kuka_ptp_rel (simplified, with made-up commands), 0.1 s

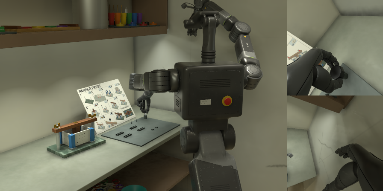R joints 128 14 -84 49 -93 95 -146, 567 -116 1407, 0 0 -100, 100 0 0, 96, tips 15 -12 123, 21 106 124, 4 106 125, -13 107 122, -28 104 102. L joints 80 13 -99 43 55 -55 68, 696 165 885, 0 0 -100, -93 -36 0, 34, tips 15 -23 124, 24 -72 125, 6 -72 125, -10 -40 61, -21 -40 55. Torso joints 346. Base. Camera -1399 559 1515, 96 -18 -24, -18 -98 -1

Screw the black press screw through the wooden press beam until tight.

L: PTP_REL {A1 1.74, A2 2.78, A3 0.67, A4 4.80, A5 -0.10, A6 -2.63, A7 0.82}
L: GRIP(18.9)
L: SET_little({little_x -0.3, little_y -0.2, little_z -1.3})
